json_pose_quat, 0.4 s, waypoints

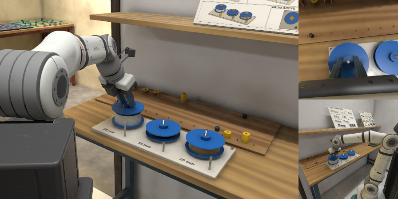R 442 -136 81, 37 -32 -87, -65 -76 0, 29. Base. Camera -397 -123 438, 92 -9 -38, -9 -100 3
{"arm": {"position": [0.442, -0.136, 0.081], "rotation": [0.089, 0.906, -0.336, 0.240], "gripper": 0.029}, "base": [0.000, 0.000, 0.000]}

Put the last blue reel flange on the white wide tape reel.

{"arm": {"position": [0.442, -0.136, 0.072], "rotation": [0.092, 0.906, -0.336, 0.240], "gripper": 0.042}, "base": [0.001, 0.000, 0.000]}
